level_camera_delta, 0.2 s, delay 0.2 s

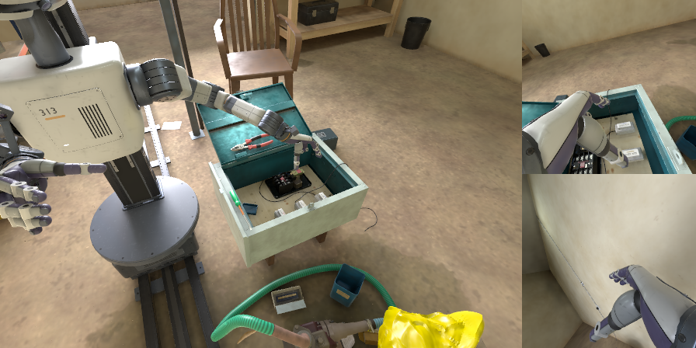R -279 276 260, 100 -1 -7, -7 -41 -91, 96, tips 15 -12 123, 21 106 124, 4 106 125, -13 107 122, -28 104 102. L 164 709 763, 26 91 -33, -81 2 -59, 96, tips 15 12 123, 24 -104 125, 7 -106 125, -10 -41 66, -21 -39 59. Base. Camera 1200, -2 71 70, 100 2 0

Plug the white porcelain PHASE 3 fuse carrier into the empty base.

R500500500500500500500 L474476499483491489500t500500500i500498500m500500500r500500499l500500500 B500500500
